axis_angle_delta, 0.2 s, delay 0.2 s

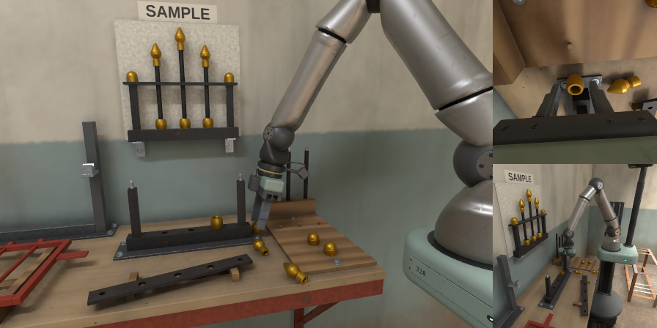R 379 -292 29, 24 1 -97, -1 100 0, 45. Base. Camera 550 364 312, -21 -96 -19, -98 21 -1

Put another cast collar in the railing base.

position: 0.3 0.0 -1.2; gripper: 0.5
base: 0.0 0.0 0.0
